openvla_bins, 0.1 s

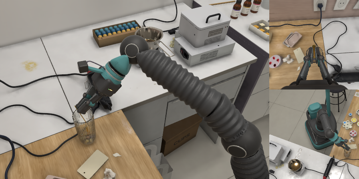R -155 53 762, -66 69 28, -42 -66 63, 5. Camera 1499, 1 -70 -71

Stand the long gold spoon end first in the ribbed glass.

128 132 131 128 128 128 1
